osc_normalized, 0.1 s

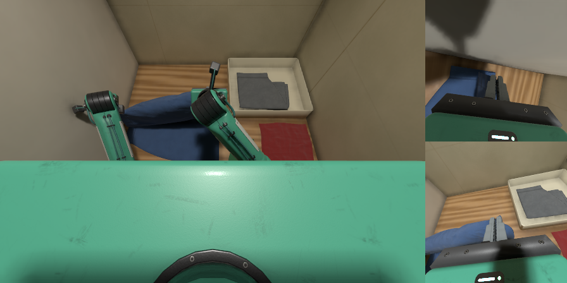R 532 12 283, 81 0 -58, 0 -100 0, 4. L 526 433 144, 40 35 -85, 90 0 43, 4. Base. Head 0 66. Camera 117 1 748, 40 0 -92, 0 -100 0

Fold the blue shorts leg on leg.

[-0.007, 0.000, 0.004, 0.000, 0.000, 0.000, 0.99, -0.006, 0.000, 0.003, 0.000, 0.000, 0.000, 0.90, 0.000, 0.000, 0.000, 0.000, 0.000]
